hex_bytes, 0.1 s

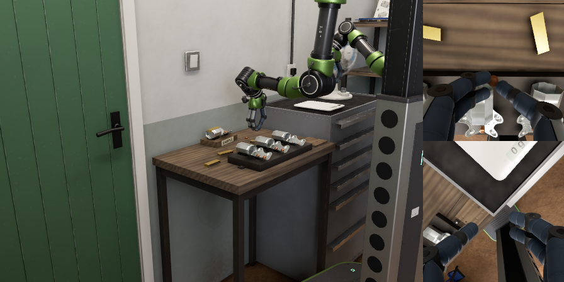R 559 273 1944, 0 100 0, 100 0 4, 39, tips 0 -29 145, 12 28 146, -12 28 146. L 193 451 1762, -1 100 0, 76 1 65, 6, tips 0 12 145, 12 -12 146, -12 -11 146. Base. Camera 558, -1 28 96, 100 2 0

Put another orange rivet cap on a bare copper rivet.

800800800800800800B098008008008008008008008008006FB8D680A7FA7FD7F1F8A800800800800800800800800800800800800
